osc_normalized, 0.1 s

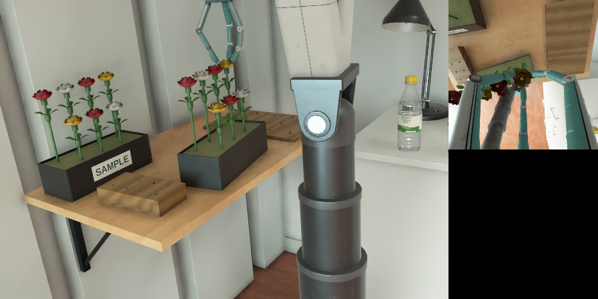R 360 -320 274, 0 0 -100, -76 -65 -1, 43, tips 0 -27 200, 25 14 199, -25 14 199. Base. Camera -235 845 498, 45 -82 -35, -89 -44 -10

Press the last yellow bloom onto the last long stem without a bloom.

[0.000, 0.000, 0.000, 0.000, 0.000, 0.000, 0.71, 0.000, 0.000, 0.000, 0.000, 0.000, 0.000, 0.000, 0.000, 0.000, 0.000, 0.000, 0.000]
